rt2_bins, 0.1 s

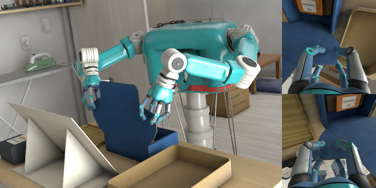R 563 -157 183, 34 29 -90, 82 37 43, 29, tips 0 -22 123, 22 0 123, 0 20 122, -21 0 123. L 625 146 183, 23 -39 -89, -62 65 -44, 30, tips 0 22 123, 22 0 123, 0 -22 123, -22 0 123. Base. Camera 1584 817 584, -78 -57 -26, -56 82 -12

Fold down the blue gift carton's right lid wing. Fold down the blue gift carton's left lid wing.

0 125 129 128 138 135 104 211 128 131 126 124 128 126 128 123 126 133 128 125 125 128 128 121 140 152 207 128 126 127 126 128 126 128 130 126 130 128 126 128 128 128
